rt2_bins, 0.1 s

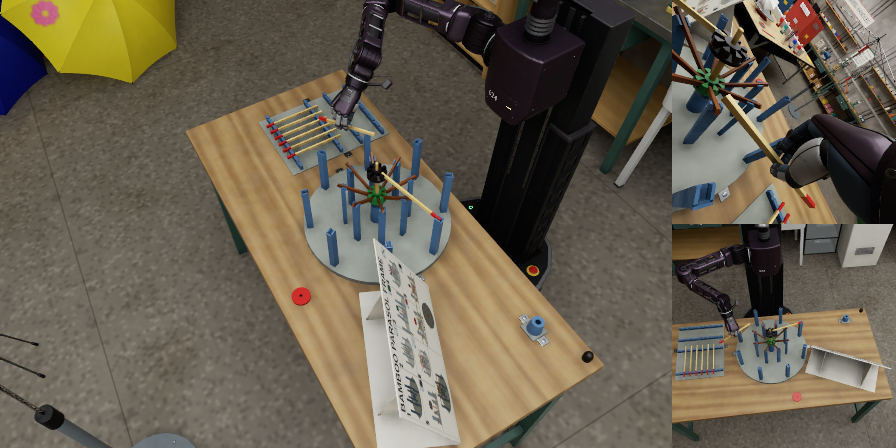R 483 -232 217, 8 -11 -99, 92 40 3, 3, tips 13 30 104, 20 46 105, 5 46 105, -8 34 52, -18 34 46. Base. Camera 1045 763 1310, -26 -52 -81, -85 52 -6

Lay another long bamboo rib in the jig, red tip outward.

0 126 134 130 130 129 114 255 128 128 128 128 128 128 128 128 128 128 128 128 128 128 128 128 128 128
